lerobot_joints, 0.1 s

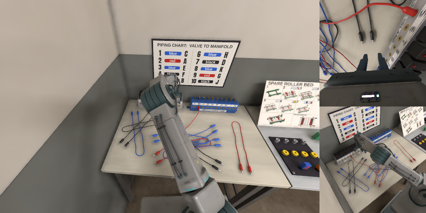R joints -30 56 -45 74 29 60 62, 691 25 88, 5 -18 -98, 97 25 0, 30. Torso joints 508. Base. Camera 8 148 706, 75 -2 -66, -2 -100 0
{"j1.pos": -30.3, "j2.pos": 56.2, "j3.pos": -44.6, "j4.pos": 74.3, "j5.pos": 29.3, "j6.pos": 59.8, "j7.pos": 62.3, "grip.pos": 27, "t1.pos": 507.7, "forward.pos": 0.0, "left.pos": 0.0, "turn_left.pos": 0.0}

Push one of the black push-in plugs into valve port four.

{"j1.pos": -33.5, "j2.pos": 58.4, "j3.pos": -46.1, "j4.pos": 73.1, "j5.pos": 30.3, "j6.pos": 61.8, "j7.pos": 72.4, "grip.pos": 27, "t1.pos": 507.7, "forward.pos": 0.1, "left.pos": 0.0, "turn_left.pos": 0.0}
